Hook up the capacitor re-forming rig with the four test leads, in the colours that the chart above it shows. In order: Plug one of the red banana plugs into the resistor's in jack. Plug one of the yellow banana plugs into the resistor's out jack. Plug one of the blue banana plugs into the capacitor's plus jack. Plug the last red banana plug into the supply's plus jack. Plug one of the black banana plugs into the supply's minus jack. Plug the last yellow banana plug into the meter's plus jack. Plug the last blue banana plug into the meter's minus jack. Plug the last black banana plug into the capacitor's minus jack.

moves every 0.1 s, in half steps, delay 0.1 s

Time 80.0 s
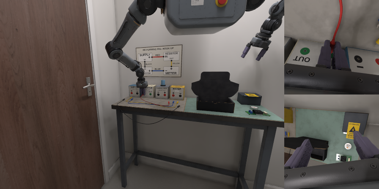C513 R688496494482591538598521495094e705389406 L502571559510595528406500535011e456477481

hold
hold
L504500510
L507498519
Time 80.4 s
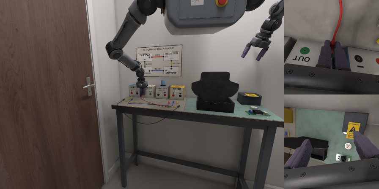C513 R688497494482591538598521495094e705389406 L502571560510596528406500535011e456477481

L508496523504500499500
L509494524506500497500
L512490530509500497500
L515486536510500496500
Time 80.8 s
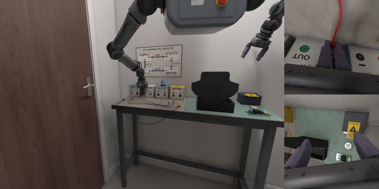C513 R688497494482591538598521495094e705389406 L503571562511595528407500536011e457478483

L512486530
L511486529
L505492514504498499500
L501498501500498500500
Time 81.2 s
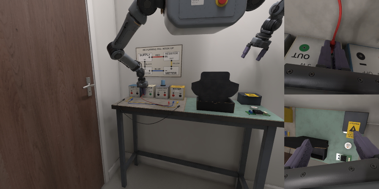C513 R688497494482591538598521495094e705389406 L503571562511595528407500536011e458478483

L499500499500500500500
hold
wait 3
L499500499
hold
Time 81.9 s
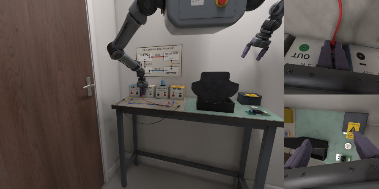C513 R689496494482591538598521495094e705389406 L503571562510595528407500536011e458478483

hold
L497500497500500500511
hold
hold
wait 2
